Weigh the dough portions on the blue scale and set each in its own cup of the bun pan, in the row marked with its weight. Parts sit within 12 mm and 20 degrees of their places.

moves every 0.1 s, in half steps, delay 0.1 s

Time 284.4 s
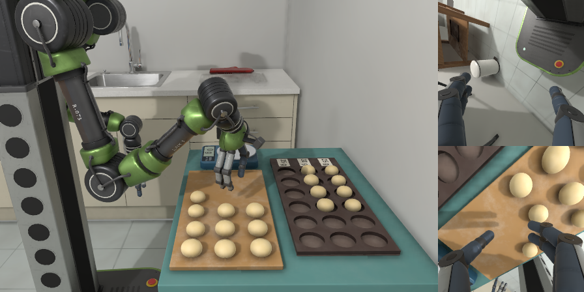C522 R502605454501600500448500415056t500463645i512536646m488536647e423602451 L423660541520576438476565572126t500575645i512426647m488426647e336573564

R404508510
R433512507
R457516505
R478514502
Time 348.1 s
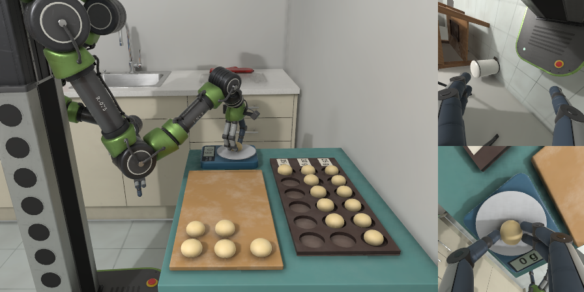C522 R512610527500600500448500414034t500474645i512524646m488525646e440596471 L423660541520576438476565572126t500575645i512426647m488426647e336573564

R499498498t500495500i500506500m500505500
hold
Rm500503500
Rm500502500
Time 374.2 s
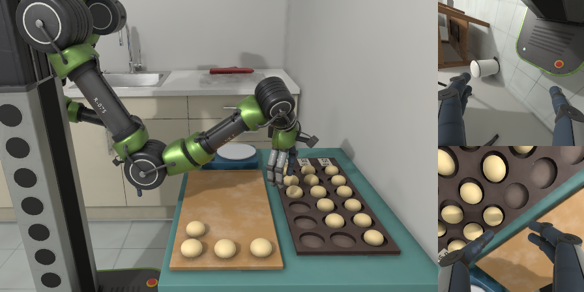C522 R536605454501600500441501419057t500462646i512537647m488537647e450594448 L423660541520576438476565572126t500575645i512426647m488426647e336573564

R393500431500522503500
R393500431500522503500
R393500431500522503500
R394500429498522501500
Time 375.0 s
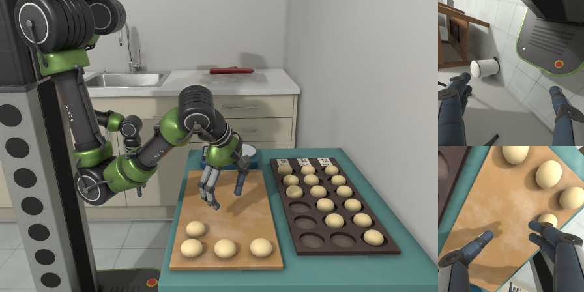C522 R500605430501600501422501437058t500462645i512537647m488537647e423601448 L423660541520576438476565572126t500575645i512426647m488426647e336573564

R430512454500514503500
R452514467498510501500
R475514482
R488512492498502501500
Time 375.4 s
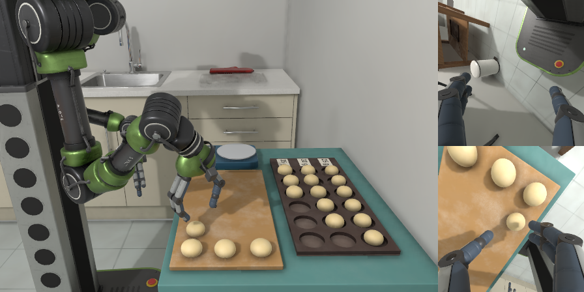C522 R485607420501600500416501445058t500462645i512537647m488537647e414602452 L423660541520576438476565572126t500575645i512426647m488426647e336573564

hold
hold
hold
hold
hold
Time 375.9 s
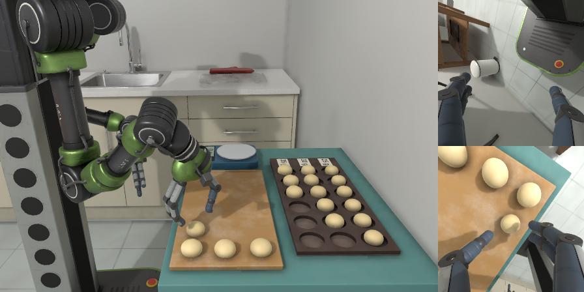C522 R484608420500600500416500446058t500462645i512537647m488537647e413602452 L423660541520576438476565572126t500575645i512426647m488426647e336573564

R501500502
hold
hold
R500500500
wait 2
R500514500t500505500i500495500m500495500
R501530502
R501540502t500505500i500495500m500495500
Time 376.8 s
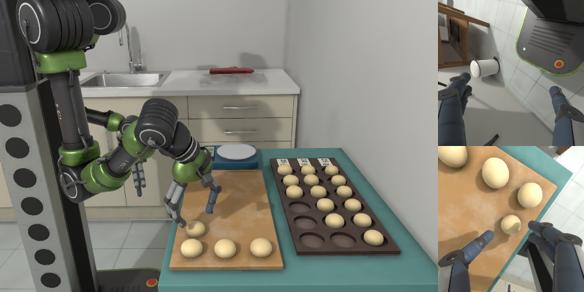C522 R485611420500600500416500446052t500465645i512534647m488534647e412602453 L423660541520576438476565572126t500575645i512426647m488426647e336573564

R500538500t500505500i500495500m500495500
R500530500t500503500i500498500m500498500
R500520500t500506499i500495499m500495499
R500510500t500501500i500499500m500499500
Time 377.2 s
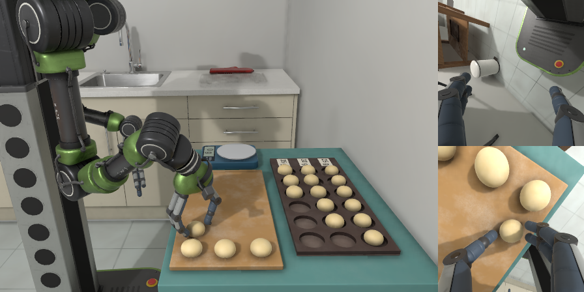C522 R485616420500600500416500446045t500469645i512531647m488531647e410602454 L423660541520576438476565572126t500575645i512426647m488426647e336573564

R500504500t500504499i500496499m500496499
Rt500499500i500500501m500500501
hold
Ri500501500m500501500
Rt500503501i500495500m500495500
Ri500494500m500494500
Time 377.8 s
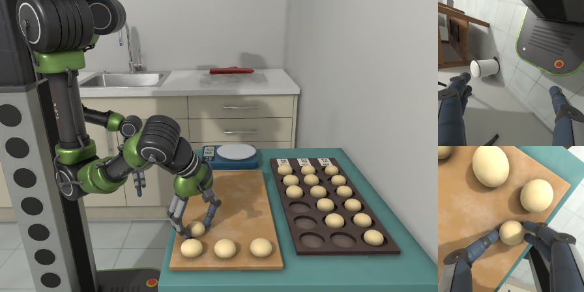C522 R485617420500600500416500446041t500470645i512529647m488529647e409602455 L423660541520576438476565572126t500575645i512426647m488426647e336573564

Rt500504501m500495500
Rt500501500i500499500m500499500
Rt500504499i500497499m500497499
Rt500508497i500495498m500495498
R500498500t500510497i500493498m500493498
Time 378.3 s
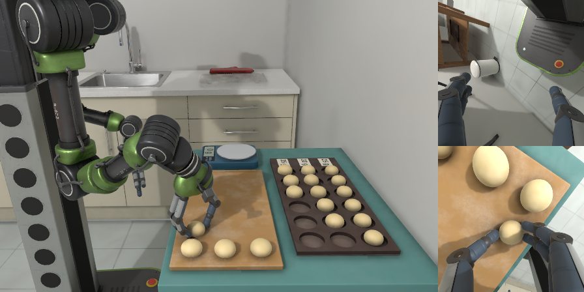C522 R485617420500600500416500446036t500472646i512525647m488526647e409602455 L423660541520576438476565572126t500575645i512426647m488426647e336573564

R500486503
R501470507i500492498m500492498
R506448523500498500500
R511434548500494500500
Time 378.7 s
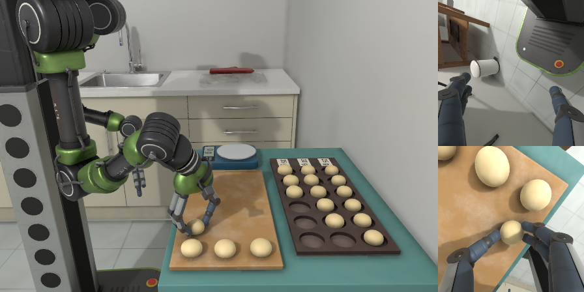C522 R485615420500600500416500446033t500475645i512525647m488525647e410602454 L423660541520576438476565572126t500575645i512426647m488426647e336573564

R520442580500490500500
R527462608500488500500
R531482622501486502500
R534492628503484500500
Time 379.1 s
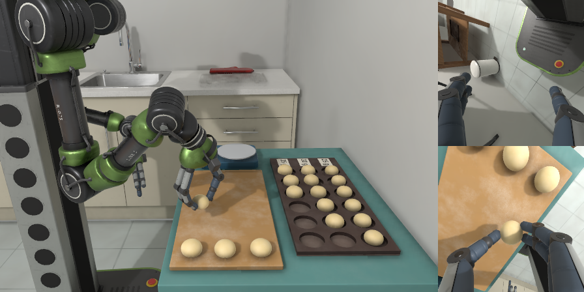C522 R489605436500600499419499441031t500475645i512523646m488524646e413602452 L423660541520576438476565572126t500575645i512426647m488426647e336573564

R532498629502484499500
R532500629502484499500
R532500629502484499500
R535500630503484500500
